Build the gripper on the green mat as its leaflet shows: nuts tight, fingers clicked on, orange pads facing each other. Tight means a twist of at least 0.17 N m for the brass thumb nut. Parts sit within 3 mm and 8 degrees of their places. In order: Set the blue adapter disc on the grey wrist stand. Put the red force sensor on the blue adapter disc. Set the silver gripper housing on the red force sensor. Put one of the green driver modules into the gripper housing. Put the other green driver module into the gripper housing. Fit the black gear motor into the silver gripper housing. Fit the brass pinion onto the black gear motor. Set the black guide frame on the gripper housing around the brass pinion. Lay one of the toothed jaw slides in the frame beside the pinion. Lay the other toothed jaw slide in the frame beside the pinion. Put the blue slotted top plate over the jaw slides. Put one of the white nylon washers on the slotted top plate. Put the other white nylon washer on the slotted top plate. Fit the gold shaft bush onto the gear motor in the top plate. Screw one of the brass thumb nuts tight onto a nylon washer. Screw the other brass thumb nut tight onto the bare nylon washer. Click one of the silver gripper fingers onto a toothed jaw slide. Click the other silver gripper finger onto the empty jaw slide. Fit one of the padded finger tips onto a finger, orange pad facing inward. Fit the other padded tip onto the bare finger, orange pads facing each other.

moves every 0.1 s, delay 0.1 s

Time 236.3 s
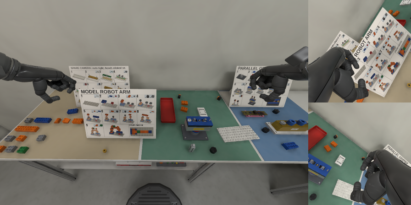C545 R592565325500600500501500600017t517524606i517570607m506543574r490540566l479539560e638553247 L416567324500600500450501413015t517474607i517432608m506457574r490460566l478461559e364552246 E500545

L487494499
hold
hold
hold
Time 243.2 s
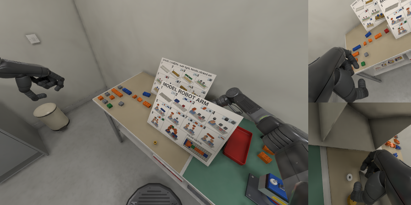C545 R584650368496597525401500484017t517524606i517570607m506543574r490540566l479539560e608586290 L410565323500600500450500413015t517474607i517432608m506457574r490460566l478461559e364552243 E500545

R501516499t500505500i500496500
R501511499
Ri500496500
R500502499i500496500
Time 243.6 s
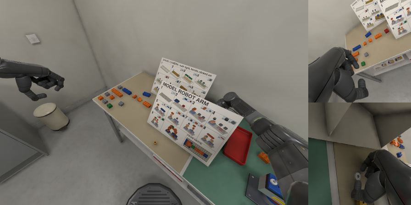C545 R584657368496597525401500484012t517528606i517567607m506543574r490540566l479539560e605589291 L410565323500600500450500413015t517474607i517432608m506457574r490460566l478461559e364552243 E500545

R500500500t500501500i500496500
Rt500502500i500495500
Rt500503500i500495500
Rt500503500i500495500
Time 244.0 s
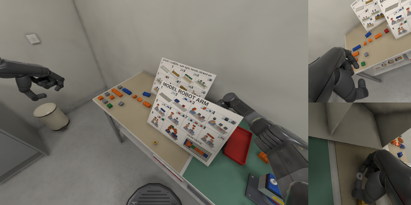C545 R584658368496597525401500484008t517530606i518562608m506543574r490540566l479539560e605590291 L410565323500600500450500413015t517474607i517432608m506457574r490460566l478461559e364552243 E500545

Rt500501500i500499500
Rt500501499i500498499m500500499r500500499l500500499
Rt501503498i501496498m500500497r500500497l500500497
hold
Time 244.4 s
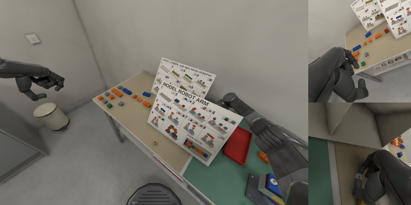C545 R584658368496597525401500484006t517531607i518560608m506543574r490540566l479539560e605590291 L410565323500600500450500413015t517474607i517432608m506457574r490460566l478461559e364552243 E500545

R500500499m500500497r500500497
Rt500502499m500500497r500500497l501501498
Rm500500497
Rr500501498l500501498
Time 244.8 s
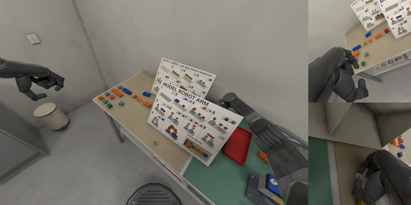C545 R584658368496597525401500484005t518532607i518560608m506543570r490540562l479539556e605590291 L410565323500600500450500413015t517474607i517432608m506457574r490460566l478461559e364552243 E500545

hold
Rt500503499m500501499
Ri501495498m500501498r500501499l500500499
R500497499t500504498r500501498e503496499
R500490499m500500498l500501498
